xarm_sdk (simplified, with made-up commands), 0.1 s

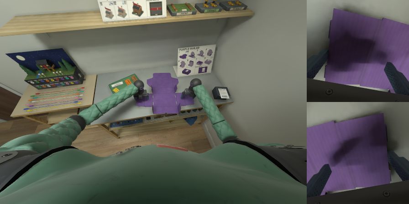R 679 -364 33, 0 4 -100, 0 -100 -4, 110. L 677 91 32, 0 -3 -100, 1 -100 3, 110. Base. Camera 131 -4 888, 51 -2 -86, -3 -100 0
right.set_servo_cartesian([679.4, -363.9, 32.5, -177.9, -0.2, 0.1])
right.set_gripper_position(850)
left.set_servo_cartesian([677.4, 90.7, 32.4, 178.4, -0.1, 0.8])
left.set_gripper_position(850)
base.move(0.0, 0.0, 0.0)

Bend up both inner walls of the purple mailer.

right.set_servo_cartesian([678.7, -352.0, 60.9, -176.8, -0.2, 0.1])
left.set_servo_cartesian([676.9, 78.2, 61.2, 176.9, 0.1, 0.8])
base.move(0.0, 0.2, 0.0)
